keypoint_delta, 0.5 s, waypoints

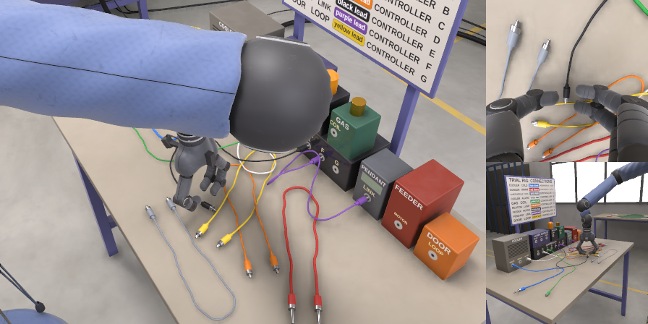R -91 840 734, 8 100 -5, 56 0 83, 25, tips 0 -24 158, 15 23 160, -15 23 160. Base. Camera 874, 0 70 71, 100 0 0

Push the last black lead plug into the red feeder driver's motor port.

R500510499508501513492501489t500510496i500494498m500493498 B500500500
